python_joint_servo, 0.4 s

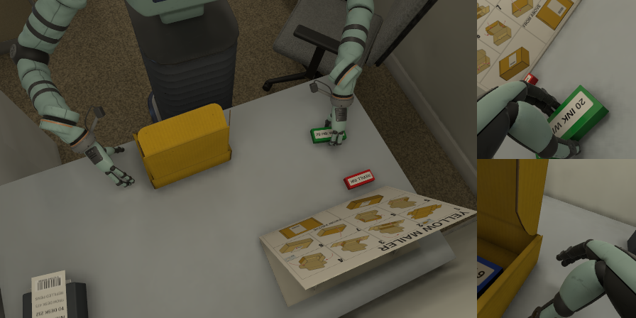R joints 3 46 5 116 82 -74 46, 438 -302 865, 0 50 -87, 100 -1 0, 81, tips 13 -11 103, 18 89 104, 4 90 105. L joints 38 66 -46 100 63 -54 48, 525 308 815, 0 0 -100, -97 22 0, 46, tips 13 -9 105, 17 -70 106, 3 -66 105. Torso joints 244. Base. Camera 844 -183 1760, -33 19 -93, 36 93 6
right.servo_j([0.051, 0.796, 0.088, 2.018, 1.440, -1.285, 0.799])
right.gripper.move(0.081)
right.move_thumb(0.013, -0.011, 0.103)
right.move_index(0.018, 0.089, 0.104)
right.move_middle(0.004, 0.090, 0.105)
left.servo_j([0.658, 1.154, -0.798, 1.746, 1.101, -0.949, 0.843])
left.gripper.move(0.046)
left.move_thumb(0.013, -0.009, 0.105)
left.move_index(0.017, -0.070, 0.106)
left.move_middle(0.003, -0.066, 0.105)
torso.move(0.244)
base.move(0.000, 0.000, 0.000)

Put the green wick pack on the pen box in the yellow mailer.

right.move_thumb(0.013, -0.011, 0.104)
right.move_middle(0.003, 0.090, 0.106)
left.gripper.move(0.043)
left.move_thumb(0.012, -0.009, 0.105)
left.move_index(0.018, -0.063, 0.106)
